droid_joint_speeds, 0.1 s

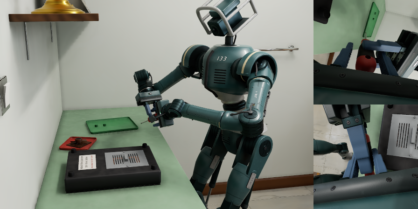R joints 43 30 -40 114 -103 89 -29, 411 -43 204, 0 60 -80, 100 0 0, 29. L joints 56 38 -71 108 -77 39 45, 411 -47 200, -1 -91 -42, -1 -42 91, 56. Torso joints 417. Base. Camera 1178 1298 659, -49 -84 -25, -86 50 -1

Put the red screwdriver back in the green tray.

[-0.02, 0.03, 0.02, 0.02, -0.01, -0.02, 0.02, 1.00, -0.03, 0.50, 0.31, 0.21, 0.46, 0.29, -0.28, 0.49, 0.000, 0.000, 0.000, 0.00]
